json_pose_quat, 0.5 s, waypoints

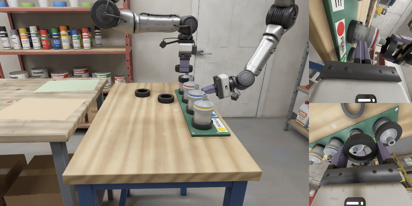R -21 -97 1021, 0 0 -100, -98 17 0, 75. L 10 -4 920, 0 -97 -26, -1 -26 97, 0. Base. Camera 870 -251 1210, -93 2 -37, 2 100 0
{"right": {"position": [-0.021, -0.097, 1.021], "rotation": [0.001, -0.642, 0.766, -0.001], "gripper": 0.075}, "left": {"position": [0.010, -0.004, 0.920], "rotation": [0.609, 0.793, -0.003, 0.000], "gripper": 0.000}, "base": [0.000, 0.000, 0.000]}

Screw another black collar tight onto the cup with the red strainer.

{"right": {"position": [0.010, -0.071, 1.016], "rotation": [-0.001, -0.762, 0.648, -0.002], "gripper": 0.069}}
